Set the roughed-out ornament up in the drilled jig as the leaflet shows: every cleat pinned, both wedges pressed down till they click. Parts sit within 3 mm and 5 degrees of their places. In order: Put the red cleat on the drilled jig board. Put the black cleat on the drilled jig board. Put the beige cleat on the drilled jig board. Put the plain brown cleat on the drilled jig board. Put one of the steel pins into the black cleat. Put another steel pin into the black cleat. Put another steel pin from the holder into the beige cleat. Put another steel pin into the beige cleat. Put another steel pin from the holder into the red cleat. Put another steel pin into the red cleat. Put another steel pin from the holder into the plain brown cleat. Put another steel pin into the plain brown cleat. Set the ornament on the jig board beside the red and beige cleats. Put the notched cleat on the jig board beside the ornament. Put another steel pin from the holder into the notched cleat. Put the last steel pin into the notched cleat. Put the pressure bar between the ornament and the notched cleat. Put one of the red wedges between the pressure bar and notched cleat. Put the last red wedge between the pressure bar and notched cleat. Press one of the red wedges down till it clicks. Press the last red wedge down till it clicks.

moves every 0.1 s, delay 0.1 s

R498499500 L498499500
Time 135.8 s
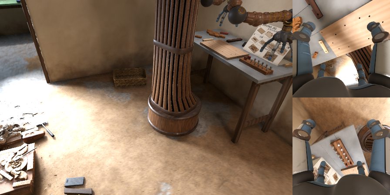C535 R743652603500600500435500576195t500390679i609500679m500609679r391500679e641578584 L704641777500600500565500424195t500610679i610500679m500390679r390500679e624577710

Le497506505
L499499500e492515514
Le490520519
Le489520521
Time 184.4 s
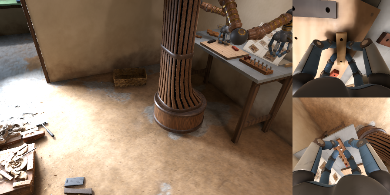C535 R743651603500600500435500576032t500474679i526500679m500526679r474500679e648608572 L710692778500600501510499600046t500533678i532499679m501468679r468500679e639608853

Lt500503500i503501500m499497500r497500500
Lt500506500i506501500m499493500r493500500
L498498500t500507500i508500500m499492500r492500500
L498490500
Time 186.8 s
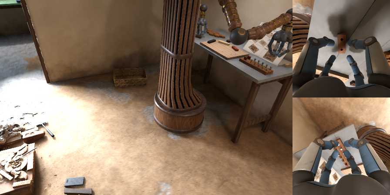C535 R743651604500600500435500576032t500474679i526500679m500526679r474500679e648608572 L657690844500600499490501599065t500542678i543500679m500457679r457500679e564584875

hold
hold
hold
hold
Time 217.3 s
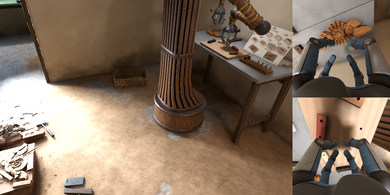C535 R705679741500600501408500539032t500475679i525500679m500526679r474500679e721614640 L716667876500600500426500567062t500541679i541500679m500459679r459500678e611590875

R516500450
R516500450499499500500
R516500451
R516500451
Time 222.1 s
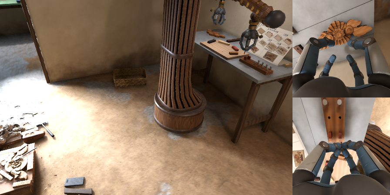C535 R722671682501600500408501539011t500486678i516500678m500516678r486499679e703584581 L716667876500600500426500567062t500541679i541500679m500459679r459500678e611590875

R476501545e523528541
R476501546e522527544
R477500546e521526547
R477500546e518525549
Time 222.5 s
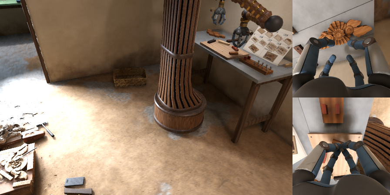C535 R712672703500600500408501539011t500486678i516500678m500516678r486500679e713596599 L716667876500600500426500567062t500541679i541500679m500459679r459500678e611590875

R477501545e515524551
R477501545e512523552
R476501545
R476500545
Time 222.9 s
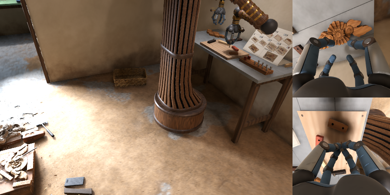C535 R702672724500600499408500539011t500486678i516500678m500516678r486500679e720606622 L716667876500600500426500567062t500541679i541500679m500459679r459500678e611590875

R477500545
R477501545
R477501544
R477501544
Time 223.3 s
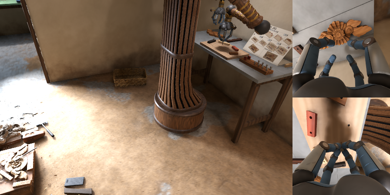C535 R691673745500600499408501539011t500486678i516500678m500516678r486500679e723614647 L716667876500600500426500567062t500541679i541500679m500459679r459500678e611590875

R477500544
R477500544e500498552
R477501544e505488553
R479502542e500490548
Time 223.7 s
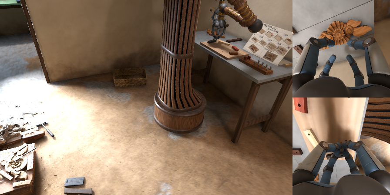C535 R681673765500600499408501539011t500486678i516500678m500516678r486500679e721617671 L716667876500600500426500567062t500541679i541500679m500459679r459500678e611590875

R481502537
R486503527
R491504517
R496503507
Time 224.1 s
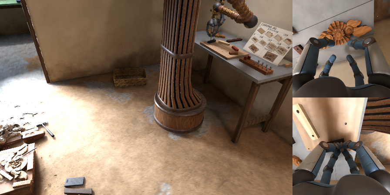C535 R673675782500600498408501539011t500486678i516500678m500516678r486500679e719615690 L716667876500600500426500567062t500541679i541500679m500459679r459500678e611590875

hold
hold
R500499499
R500500499
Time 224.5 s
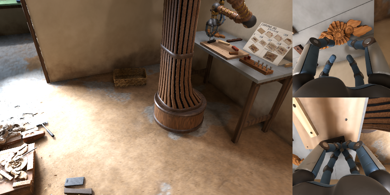C535 R672676784500600500408501539011t500486678i516500678m500516678r486500679e718615692 L716667876500600500426500567062t500541679i541500679m500459679r459500678e611590875

R501505499
R501512499
R501516499
R500517499
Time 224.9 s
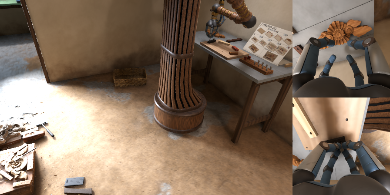C535 R672679784500600500408500538011t500486678i516500678m500516678r486500679e718616691 L716667876500600500426500567062t500541679i541500679m500459679r459500678e611590875

R500517499
R500515498
R500509498
hold
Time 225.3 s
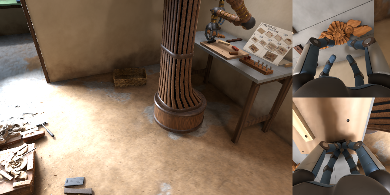C535 R673687784500600499408500538011t500486678i516500678m500516678r486500679e716618690 L716667876500600500426500567062t500541679i541500679m500459679r459500678e611590875

hold
R500499499
hold
hold
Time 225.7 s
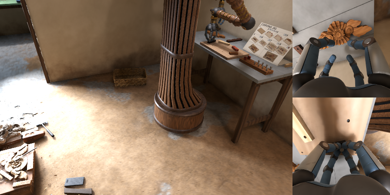C535 R673687784500600500408500538011t500486678i516500678m500516678r486500679e716618689 L716667876500600500426500567062t500541679i541500679m500459679r459500678e611590875

R501499498
hold
hold
hold
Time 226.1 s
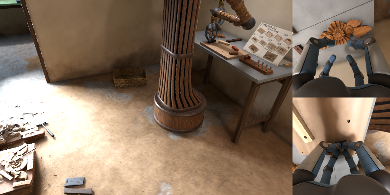C535 R673687784500600500408500538011t500486679i517500678m500516678r486500679e716618689 L716667876500600500426500567062t500541679i541500679m500459679r459500678e611590875

Rt500503499i495500498m500496498r504500498
R499500499t500501500i499500500m500499500r501500500
Rt500499500i501500500m500501500r499500500
Rt500498500i502500500m500502500r498500500
R500501499t500497499i502500499m500502499r497500499
R500499499t500497500i503500500m500503500r497500500
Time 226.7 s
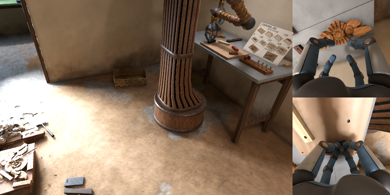C535 R673687784500600500408500539015t500484679i518500679m500518679r485500679e716618689 L716667876500600500426500567062t500541679i541500679m500459679r459500678e611590875

R500490498t500489500i510500500m500508500r488500500
R500480497t500491500i508500500r490500500
R505474490t500494500i504500500m500505500r493500500
R510473479m500502501
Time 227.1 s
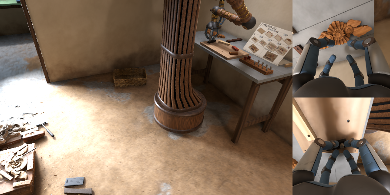C535 R674682783500600500408500539031t500475678i526500678m500525678r475500678e717617689 L716667876500600500426500567062t500541679i541500679m500459679r459500678e611590875

R517481466e515492469
R524492457
R526498453
R526501453
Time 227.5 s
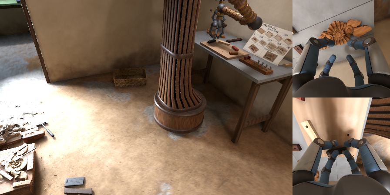C535 R682675768501600501408500539033t500474679i526500678m500526679r474500678e723614675 L716667876500600500426500567062t500541679i541500679m500459679r459500678e611590875

R526502453
R526502453
R526502453
R526502452
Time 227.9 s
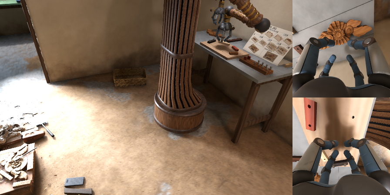C535 R694676747501600501408500538033t500474679i525500678m500526679r474500678e725612651 L716667876500600500426500567062t500541679i541500679m500459679r459500678e611590875

R526501452
R526501453
R526502454
R525502453
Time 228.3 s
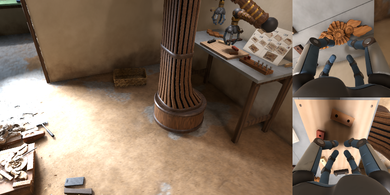C535 R706677727501600501408500538033t500474679i525500678m500526679r474500678e724604626 L716667876500600500426500567062t500541679i541500679m500459679r459500678e611590875

R525501453
R526501453
R526501453
R526501454
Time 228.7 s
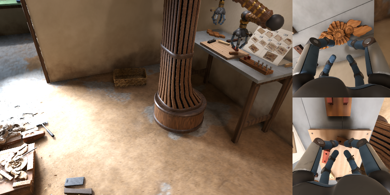C535 R718678706500600500408500538033t500474679i525500678m500526679r474500678e719594605 L716667876500600500426500567062t500541679i541500679m500459679r459500678e611590875

R525502454
R525502454
R526501453500500500500
R526501453e480482473
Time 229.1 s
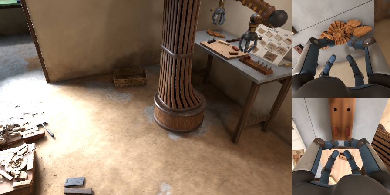C535 R729679685500600500408500538033t500474679i525500678m500526679r474500678e710583588 L716667876500600500426500567062t500541679i541500679m500459679r459500678e611590875

R526501454
R525501455
R524503457
R521505461
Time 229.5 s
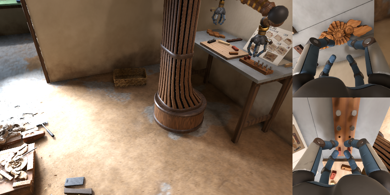C535 R741679665500600500408500538033t500474679i525500678m500526679r474500678e701575576 L716667875500600500426500567062t500541679i541500679m500459679r459500678e611590875

R515507471
R509507482
R503504493
R500501498
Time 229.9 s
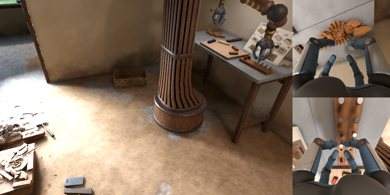C535 R747682654500600501408500538033t500474679i525500678m500526679r474500678e696572572 L716667875500600500426500567062t500541679i541500679m500459679r459500678e611590875

hold
hold
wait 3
R498500501
hold
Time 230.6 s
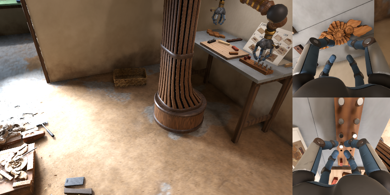C535 R747683654500600500408500538033t500474679i525500678m500526679r474500678e696572571 L716667875500600500426500567062t500541679i541500679m500459679r459500678e611590875

hold
hold
R499505500t500505500i496500500m500494499r504500500
R500510500
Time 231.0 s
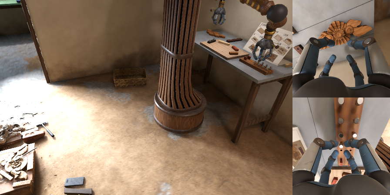C535 R747683654500600500408500538032t500474679i525500678m500526679r474500678e696572572 L716667875500600500426500567062t500541679i541500679m500459679r459500678e611590875

R500511500t500505500i496500500m500495500r504500500
R499509500t500505500i495500500m500496500r504500500
R499505500t500505500m500496500r504500500
Rt500505500i495500500m500495500r505500500
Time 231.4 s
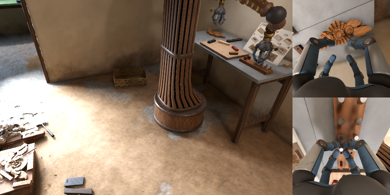C535 R747688654500600500408500538019t500481679i520500679m500520679r479500679e696575573 L716667875500600500426500567062t500541679i541500679m500459679r459500678e611590875

Rt500505500i495500500m500495500r505500500
Rt500505500i495500500m500495500r505500500
Rt500500499i495500500m500500499r505500500
R499499500t500503498i497500498m500496497r503500498
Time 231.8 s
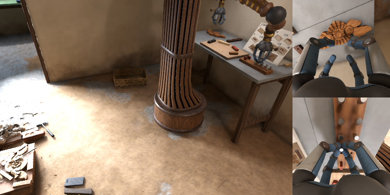C535 R747688654500600500408500538012t500485680i516500680m500517680r483500679e696575573 L716667876500600500426500567062t500541679i541500679m500459679r459500678e611590875

R499492500t500506496i493500495m500491495r507500495
R499482500t500508496i491500494m500489495r509500494
R499473501t500507497
R497469505
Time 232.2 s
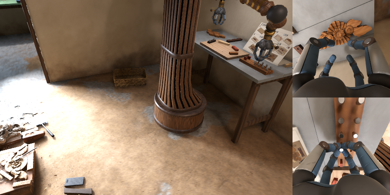C535 R747683654500600500408500538011t500486679i515500679m500516679r484500678e696573572 L716667875500600500426500567062t500541679i541500679m500459679r459500678e611590875

R493472519
R489478533
R485488544
R483496548
